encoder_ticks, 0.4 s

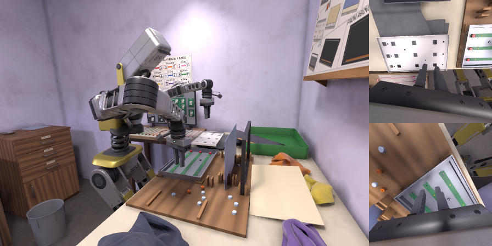R joints 103 34 -116 129 -93 68 33, 307 -100 72, 0 2 -100, -87 49 1, 25. L joints 130 78 -119 115 101 -97 15, 358 360 202, 0 0 -100, -36 -93 0, 18. Torso joints 360. Base. Camera 550 -805 401, -28 94 -20, 96 28 -4
3222,2431,733,3516,991,2824,2424,25,3525,2939,698,3359,3201,950,2213,18,360,0,0,2048

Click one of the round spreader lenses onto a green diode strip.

3237,2656,668,3541,950,2838,2379,25,3527,2938,699,3358,3203,947,2214,18,359,0,0,2048
